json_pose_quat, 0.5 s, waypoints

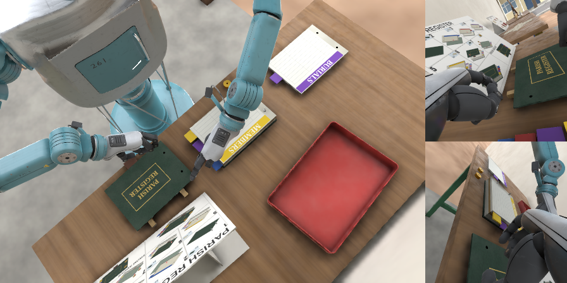R 418 -94 877, 16 11 -98, 31 94 16, 30, tips 16 16 107, 16 78 108, 6 43 74. L 551 28 877, -7 -34 -94, -50 82 -26, 0, tips 33 -78 94, 29 -110 121, 5 -40 64. Base. Camera 806 -39 1711, -32 13 -94, 61 79 -10
{"right": {"position": [0.418, -0.094, 0.877], "rotation": [0.072, 0.164, 0.982, 0.067], "gripper": 0.030, "thumb": [0.016, 0.016, 0.107], "index": [0.016, 0.078, 0.108], "middle": [0.006, 0.043, 0.074]}, "left": {"position": [0.551, 0.028, 0.877], "rotation": [0.078, 0.251, -0.951, 0.159], "gripper": 0.000, "thumb": [0.033, -0.078, 0.094], "index": [0.029, -0.110, 0.121], "middle": [0.005, -0.040, 0.064]}, "base": [0.000, 0.000, 0.000]}

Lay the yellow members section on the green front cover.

{"right": {"position": [0.436, -0.028, 0.877], "rotation": [-0.071, 0.414, 0.897, 0.141], "thumb": [0.015, 0.016, 0.107], "index": [0.016, 0.079, 0.107], "middle": [0.006, 0.044, 0.073]}, "left": {"position": [0.498, 0.149, 0.886], "rotation": [0.155, 0.485, -0.848, 0.147], "thumb": [0.033, -0.078, 0.095], "index": [0.029, -0.110, 0.122]}}
